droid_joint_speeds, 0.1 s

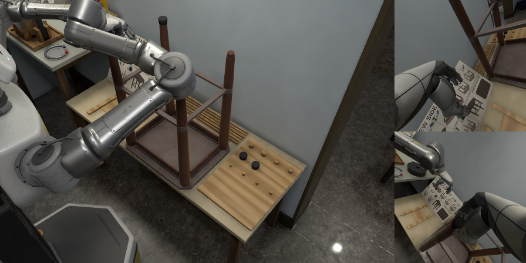R joints 105 33 -58 124 78 -90 85, 463 131 532, 1 3 -100, 86 51 2, 26, tips 15 29 133, 25 71 136, 7 71 135, -11 65 131. L joints 59 89 -55 115 88 -52 16, 625 380 353, 0 0 -100, -88 48 0, 65, tips 12 -10 134, 25 -91 135, 7 -91 135, -12 -92 131. Torso joints 567. Base. Camera 37 -851 1218, 43 52 -74, 76 -65 0

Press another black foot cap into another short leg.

[0.05, 0.02, 0.06, 0.00, 0.04, -0.02, 0.01, 0.89, 0.000, 0.000, 0.000, 0.000, 0.000, 0.000, 0.000, 0.000, 0.000, 0.000, 0.000, 0.000, 0.00, 0.01, 0.00, 0.02, -0.01, 0.00, 0.02, 0.37, 0.000, 0.000, 0.000, 0.000, 0.000, 0.000, 0.000, 0.000, 0.000, 0.000, 0.000, 0.000, 0.001, 0.000, 0.000, 0.00]
